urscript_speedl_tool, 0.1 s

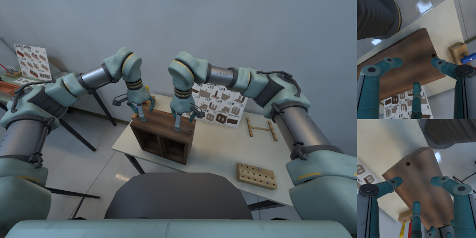R 15 405 338, -1 100 1, -98 -1 -21, 64, tips 0 -40 147, 35 20 147, -34 20 147. L -167 415 399, 0 100 0, -95 0 30, 64, tips 0 40 147, 34 -20 147, -35 -19 147. Base. Head 0 49. Camera 727, 0 76 66, 100 0 0

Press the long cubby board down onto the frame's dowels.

speedl(in_tool([0.000, 0.000, 0.000, 0.00, 0.00, 0.00]), a=5) # right
rq_move(140) # right
set_thumb([0.000, 0.000, 0.000]) # right
set_index([0.000, 0.000, 0.000]) # right
set_middle([0.000, 0.000, 0.000]) # right
speedl(in_tool([0.000, 0.000, 0.000, 0.00, 0.00, 0.00]), a=5) # left
rq_move(139) # left
set_thumb([0.000, 0.000, 0.000]) # left
set_index([0.000, 0.000, 0.000]) # left
set_middle([0.000, 0.000, 0.000]) # left
set_base([0.000, 0.000, 0.00])
set_head([0.00, 0.00])
